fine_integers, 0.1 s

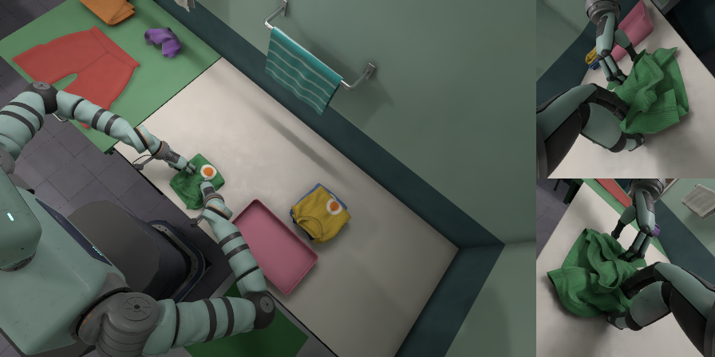R 412 -63 15, 7 11 -99, 50 86 13, 32, tips 12 18 104, 18 63 105, 3 62 105. L 417 55 16, 6 -12 -99, -41 90 -14, 32, tips 13 -18 104, 18 -62 105, 3 -62 105. Base. Camera 286 -330 1037, 29 13 -95, 65 -75 10
41217,-6317,1550,8084,29949,1983,3215,1247,1790,10444,1804,6319,10524,330,6211,10469,41656,5505,1642,-6609,30288,-2050,3198,1302,-1759,10434,1771,-6238,10518,326,-6196,10457,0,0,0

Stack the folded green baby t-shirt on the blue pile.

41207,-6341,1106,8087,29958,1978,1341,1244,2111,10444,1798,5879,10524,326,5889,10490,41648,5486,1197,-6611,30298,-2048,2491,1298,-2074,10434,1772,-5798,10517,329,-5864,10552,1,-2,-3
